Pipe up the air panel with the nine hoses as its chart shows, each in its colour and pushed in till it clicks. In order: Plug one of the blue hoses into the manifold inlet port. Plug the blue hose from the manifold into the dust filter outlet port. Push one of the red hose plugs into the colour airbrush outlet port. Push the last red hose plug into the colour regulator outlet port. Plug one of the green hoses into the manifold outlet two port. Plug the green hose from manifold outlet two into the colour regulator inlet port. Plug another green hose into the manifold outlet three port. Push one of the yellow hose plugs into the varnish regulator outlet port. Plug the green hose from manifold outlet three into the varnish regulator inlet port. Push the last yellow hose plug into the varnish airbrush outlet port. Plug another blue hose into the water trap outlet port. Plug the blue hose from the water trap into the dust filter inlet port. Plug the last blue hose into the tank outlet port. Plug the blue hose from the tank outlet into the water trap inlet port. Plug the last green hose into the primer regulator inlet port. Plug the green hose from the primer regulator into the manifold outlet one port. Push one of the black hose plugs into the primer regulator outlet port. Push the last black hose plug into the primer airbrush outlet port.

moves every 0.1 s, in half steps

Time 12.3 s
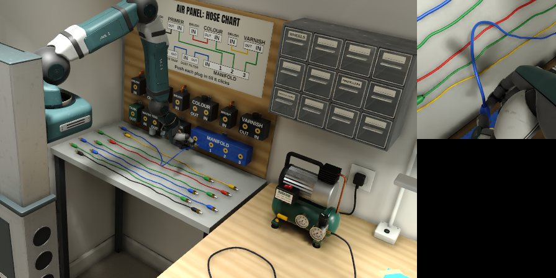C526 R502703642589546503461571558003t518533606i518558608m506545563e452570613

R464518553472452495500
R469518556474454496500
R485516558480462497500
R502512558486474498500
R515508553494484499500
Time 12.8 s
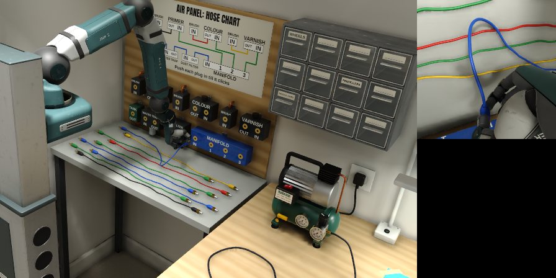C526 R498707658586545524449581528003t517534606i518558608m506545563e448574621

R520506544498494500500
R512504526t501506497i501494497
Rt501504498i501496498
Rt501503498i501497498
R500498500m500500501
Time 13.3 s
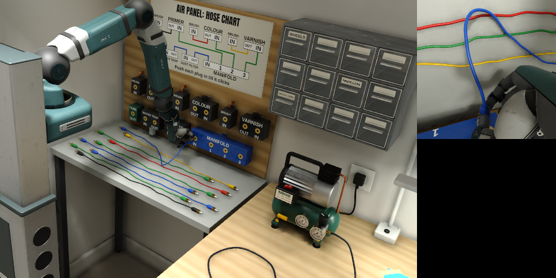C526 R501707662585546525449581527003t518533606i519558608m506545563e448576622

R501500502
R502500507502500499500i500497499m500500502
R503502513
R505502514502500499500
R506500510
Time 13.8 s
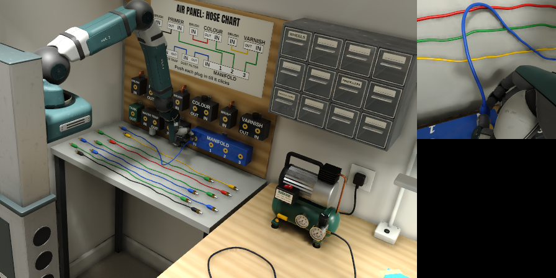C526 R501708664586544526449581528003t518534606i518558608m506545565e448577623

hold
R501500502
R501500502
Ri501496498
Rt499504498i501495498m500500499
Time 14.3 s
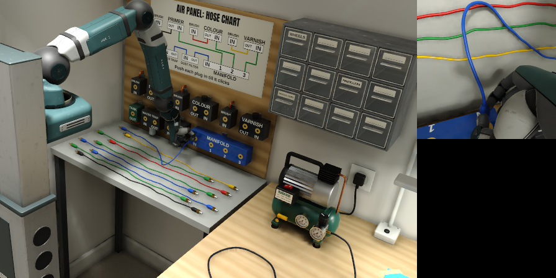C526 R502708665586544526449581529003t518534606i518558608m506545565e448578623

R499500496t499505498
R496500493t499506497i501494497m500500498
R496500493t500505497
Rt500503498i500497498
Rm500500501
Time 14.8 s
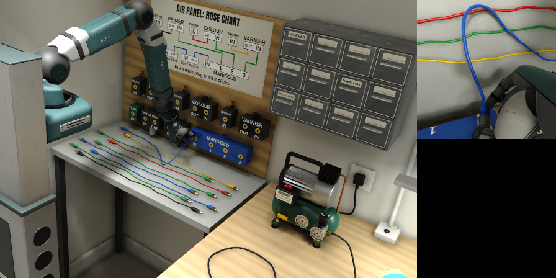C526 R501708664586544526449581528003t517534606i518558608m506545563e448577623

hold
hold
R503502503
R505502505502502500500
R504502507
R504500507
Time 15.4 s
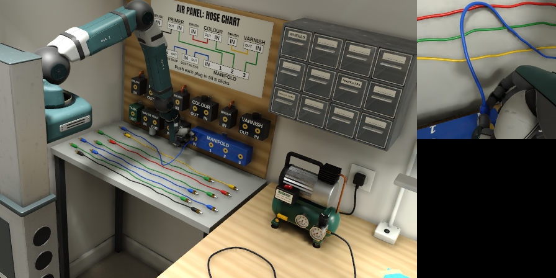C526 R502708664586544526450581530003t517534606i518558608m506545564e448578623

Ri501496499m500500501
Rt500504498i501495498
Rm500500499
Rt500505498i501494498
R502502500t500506497i501493497
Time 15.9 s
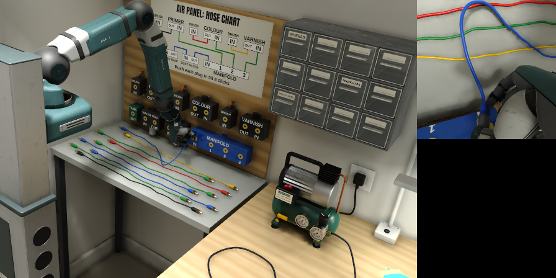C526 R502708665586544526450581530003t518534606i519558607m506545564e448578623

R499502498t500507497
R496500493
Rt499506497i501494497m500501499
Rt500503498i501496498
Ri501497499m500500501
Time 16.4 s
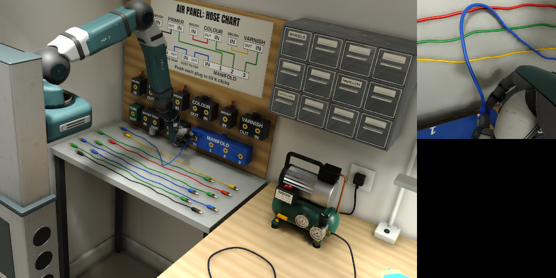C526 R501708664586544526450581530003t517534606i518558608m506545563e448577623

hold
hold
R500502500501504502500
R501502502501506502500
R503502505501504502500
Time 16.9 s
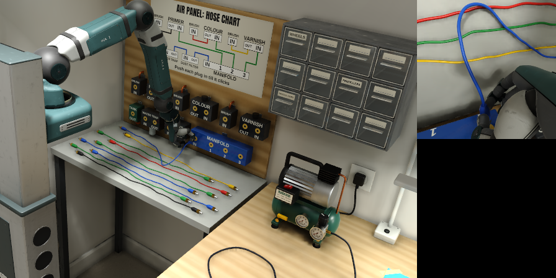C526 R501708664586545524449580531003t518534606i519558608m506545564e448578623

R504500507
hold
Ri500496498m500500501
Rt499504498
Ri501495497m500500499
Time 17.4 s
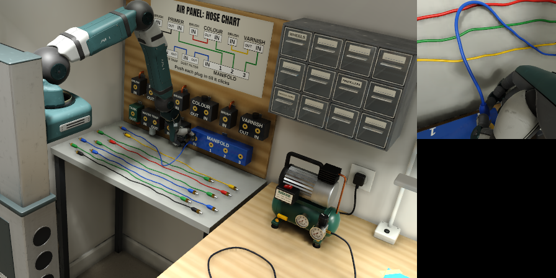C526 R502708665586545524449580532003t518534606i518558608m506545565e448578623

Rt499506497i501494497
R499500498i501493497
R496502493t499507497
Rt499506497i501494497m500500499
R499500498t500503498i501496498
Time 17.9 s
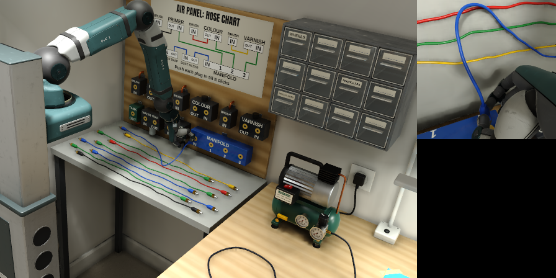C526 R501708664586545524449580532003t517534606i518558608m506545563e448578623

Ri501497498m500500501
hold
hold
R502498500499504506500m500500501
R501496502496506509500
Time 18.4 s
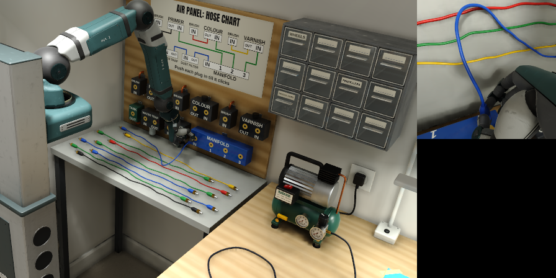C526 R501708664586547522448579532003t517534606i519558608m506545564e448577623

R503496505496504507500
R506498508499502504500
R504500507
R503500505i500495498
Rt499504498m500500499
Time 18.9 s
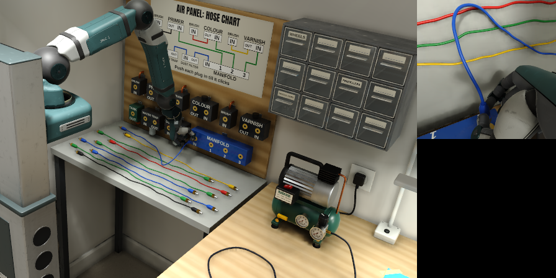C526 R502708665584550520446578532003t518534606i519558607m506545565e448577623

Rt499505498i501494498
Rt499506497i501493497
R500500498m500500499
R497500495
R497500495t500505498
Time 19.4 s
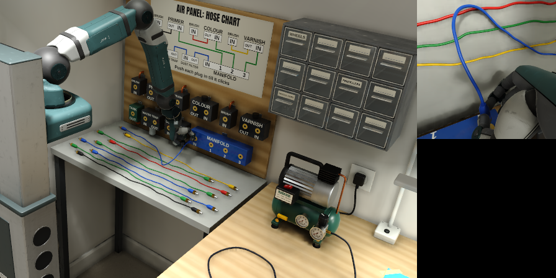C526 R501708664584550520446578532003t517534606i518558608m506545563e448577623

Rt500503499i501495498
Rt500502499i501496498
Rm500500501
hold
R502498500502504500500m500500502
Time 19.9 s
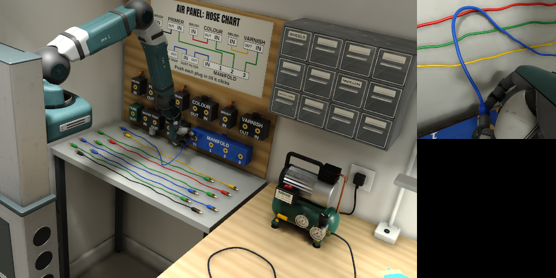C526 R501708664584550520446578532003t517534606i519558608m506545564e448577623

R505496503504508501500
R507496506
R504498507
R503500505500500500500
hold
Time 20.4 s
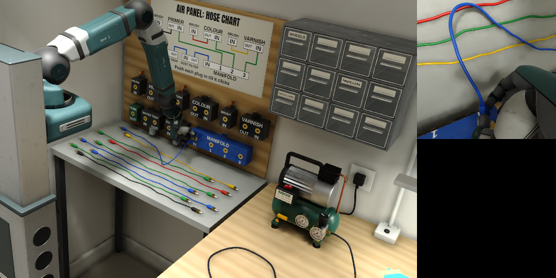C526 R502708665584550518447577535003t517534606i519558608m506545565e448577623

Rt500503499i500495498m500500499
Rt500504498i501495497
Rt500505498i501494497m500500498
R499500498t500506497i501493496
R496500493t500507497
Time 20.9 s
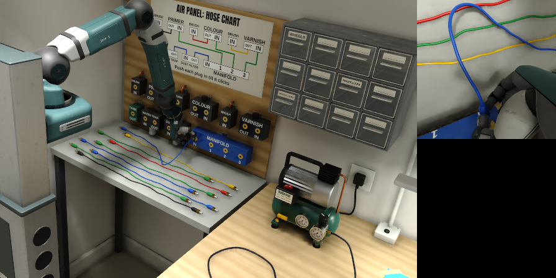C526 R502708665585550518447577535003t517534606i518558608m506545563e448577623

Rt500506497i501494497
Rt500503498i501496498
Rt500502499
Rm500500501
Rm500500502
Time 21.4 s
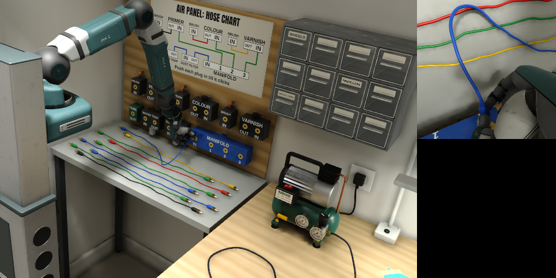C526 R502708664585550518447577535003t517534606i519558608m506545563e448577623

R500498502500502502500
R501498504497502505500
hold
hold
hold
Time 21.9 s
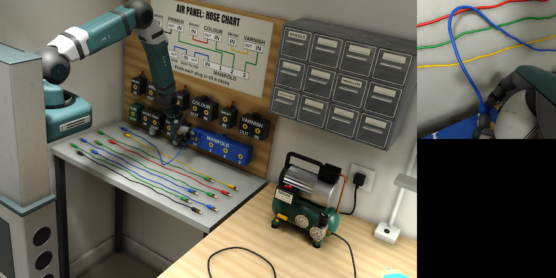C526 R502707665583553516445576535003t517534606i519558608m506545565e448576623

R501500502t500503498
R503500503498498501500t501507497i501493496
R503498503t501510495i502490494
R503498503t501511495i502489494m500500499
R503500503t501513493i502487493
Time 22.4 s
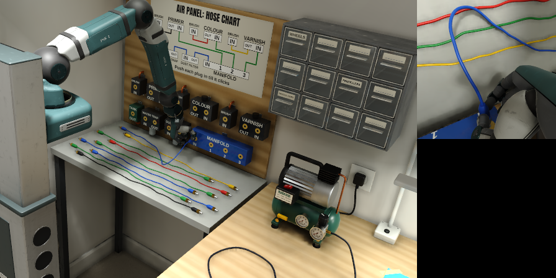C526 R502707665583553516444576533003t518534606i519558607m506545565e448577623

R505500505498498500500t501516491i502485491m500500498
R510500511493494502500t501518490i501484490
R514502518491492504500t502520488i499483488
R521500524491492504500t502522487i501481486
R522498526491492504500
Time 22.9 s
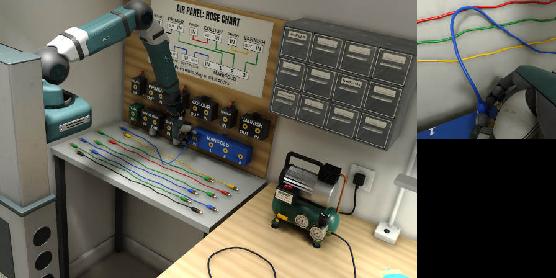C526 R503707667581556517441577526003t520534606i519558608m506545563e448578623

R521498522
Rt500522486
hold
hold
R505498503
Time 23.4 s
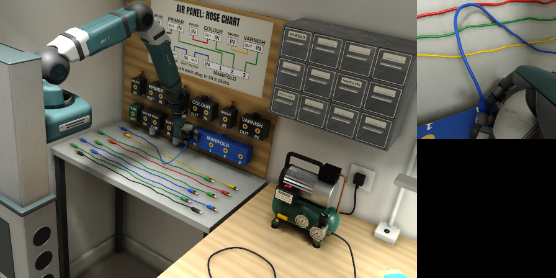C526 R504708668580558517439576522002t520534606i519558607m506545563e448579624

R499500498500498498500t500516490i503485491
R497500497t500506497i501494497
Rt500499500i500501500
R499500498t500496501i500503500
Rt501495501i500504500
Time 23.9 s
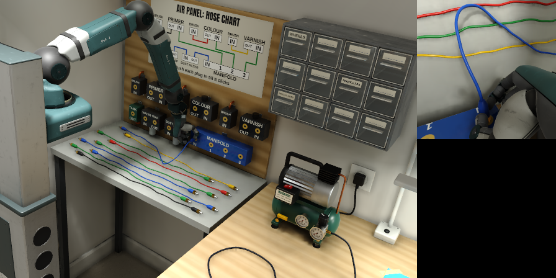C526 R504708668580557518440577522005t520533607i518559607m506545563e448578624

hold
Rt500499499i500503500m500500502
Rt498500499m500499506
Ri499502500
Rt498500500m500500506
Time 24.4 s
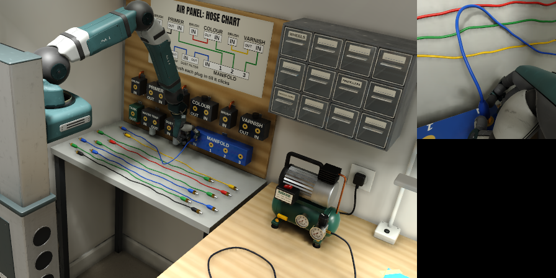C526 R504708668580557518440577522009t519529606i518563607m506544568e448578624

Rm500500506
hold
hold
R479486493500498500500
R455472480m500500501
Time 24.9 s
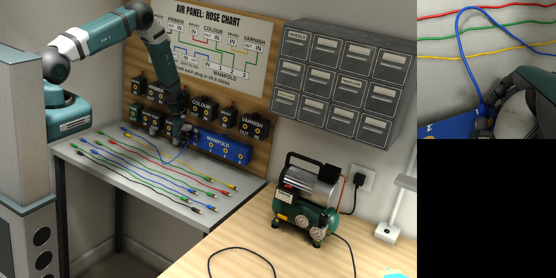C526 R502707667580557519440577522010t518529607i518564607m506544573e447577623

R442468462503504503500
R434476452505514503500t498494500i499506500
R429486471514528510500t497485504i497518505
R430494501519540513500t498482512i497525516
R431500520522546518500t499476517i499526517
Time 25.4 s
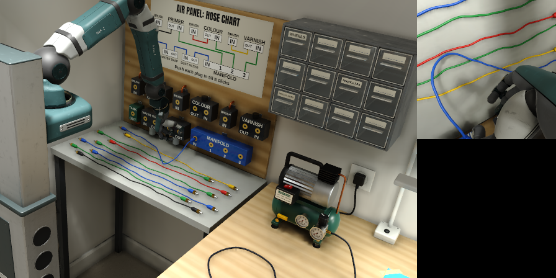C526 R484701660579561509441570541031t516516612i515581616m506544574e440565623

R435502527524548519500t501478513
R439500530524546520500t500485505i501507502
R438500532524544520500t499494500i500503500
R440500534523544522500t499498500i500502500
R444500535523544522500
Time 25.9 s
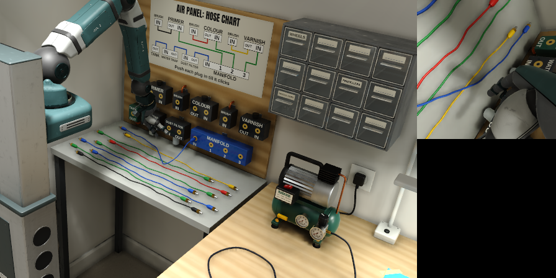C526 R467702667566575492457546577062t515495624i515600625m506544574e432564627

R446500534523544524500
R446500534523544524500
R447500536522544526500
R448502534522544526500
R448502534522542526500
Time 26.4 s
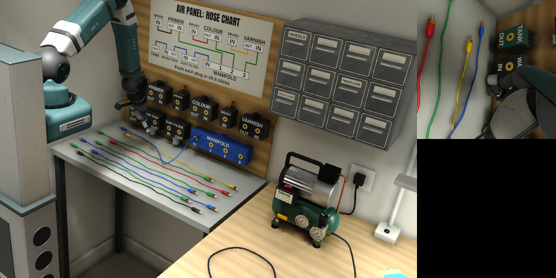C526 R452703676541590487486521597063t515494625i515600626m506544574e426564631

R446500532520542528500
R448500532521542530500
R449502530521542530500
R451502531521540530500
R451502531519540530500
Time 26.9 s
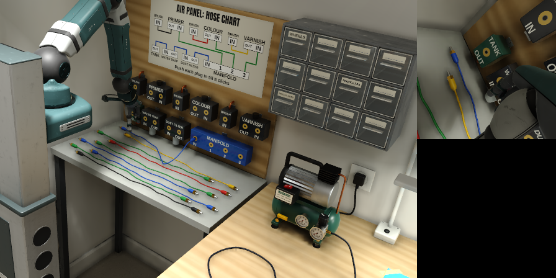C526 R439703684514599493519504598063t515494625i515600626m506544574e420565635

R449502528519540532500
R450502526520540534500
R449504528520540534500
R449504528518538536500
R448504526518536536500
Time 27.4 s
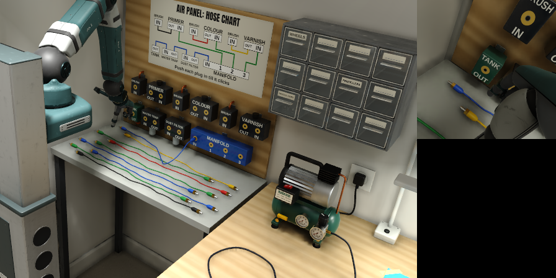C526 R423704693480597514557500582063t515494625i515600626m506544574e414569639

R448504524517536537500
R448506526517536539500
R451510529517534537500
R471522534513528530500
R491534537507520520500
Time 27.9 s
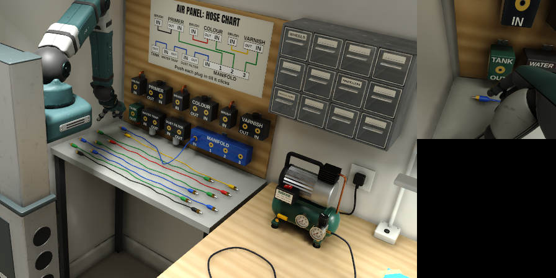C526 R410707702458582538579512561063t515494625i515600626m506544574e408576644

R507538537503512511500
R515536531
R513522516502502500500
R507506504
hold
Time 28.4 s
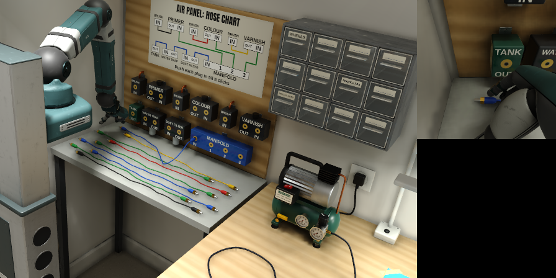C526 R412714708456579542581515556063t515494625i515600626m506544574e409584647

hold
hold
hold
R508510508498500500500
R514520518
R515524520499500498500
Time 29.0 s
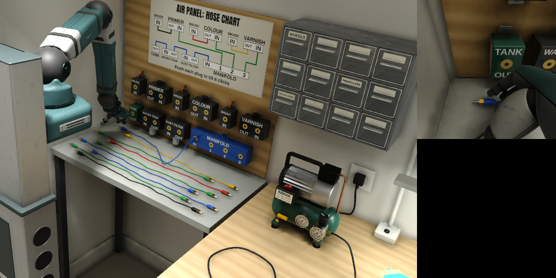C526 R414716710457580542581515556063t515494625i515600626m506544574e409586648

R516524519
R513524514
R507526506
R496518493
R487506480500498500500
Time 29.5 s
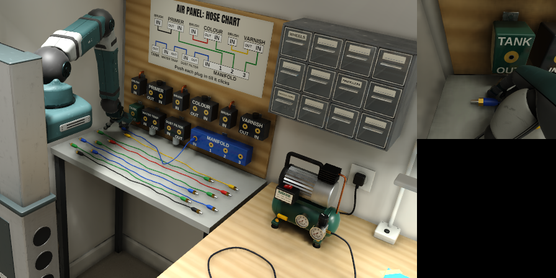C526 R415722713457580541581515556063t515494625i515600626m506544574e410593649

R484500473
R486496476500498500500t500505500i500497500
R491488485t500510498i500490499
R496478493t500510496i500490497
R503480495499496496500t500510492i500491492
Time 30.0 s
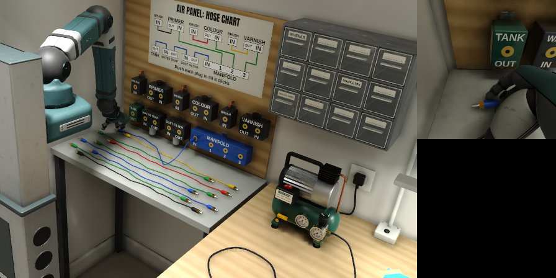C526 R413720708457581541581514557048t515503623i515590625m506544574e409589648

R510486494500494492500t500512484i500488483
R512492493500494492500t501511486i501489485
R513494491498494491500t501511490i501490491
R513494491499492489500t501510496i501491497
R513496491501492490500t500506499i500494500
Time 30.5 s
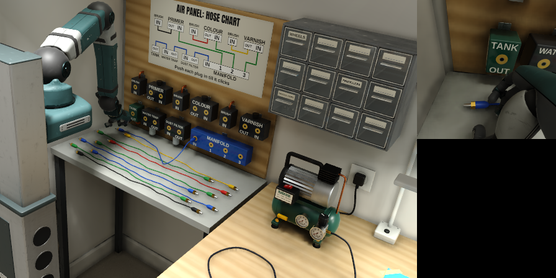C526 R416717705461584537578508562023t517521607i516573608m506544574e411586647

R513498491501492490500t501508500i501495500
R515498491499492489500t500503500i500499500
R516500496498494491500t500501499i501494498m500500499
R515504498500496492500t500499500i500497500m499500500
R514508502500496494500t500502500m500500501
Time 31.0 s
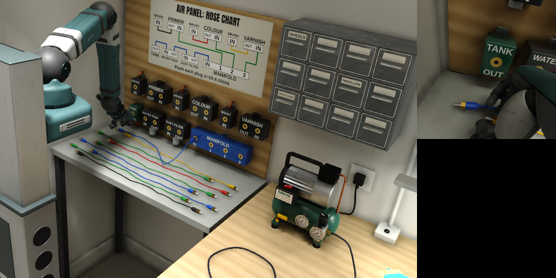C526 R420717704467588535574501567014t517526606i518566607m506544574e414586647

R511510505t501506498i501494498m500500499
R510512509500500498500t500502500i500499500m501500500
R508510508t501504498i501495498m500500499
R505506505t500499501i500503501m500500501
hold
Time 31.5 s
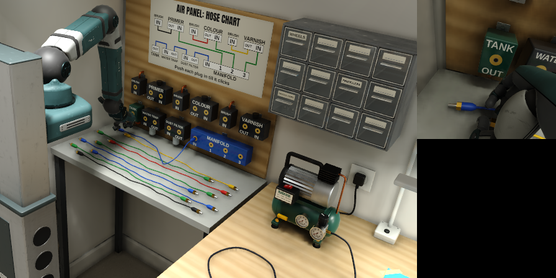C526 R422720705468588534574500568007t518531605i518562606m506543573e415589647

Ri499503501
hold
Rt500499500
hold
R500502502
R495510519505504505500
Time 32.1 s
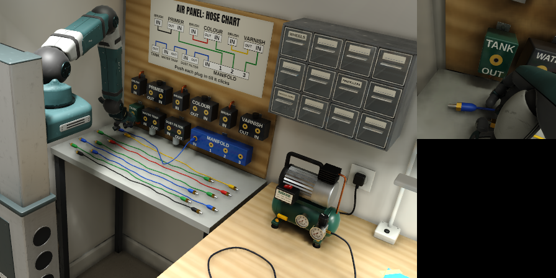C526 R422720706468588535574500568011t517528606i517565607m506543574e415589647

R490520539512508509500
R492526541514508510500
R493526535512508509500
R496526522
R499526510
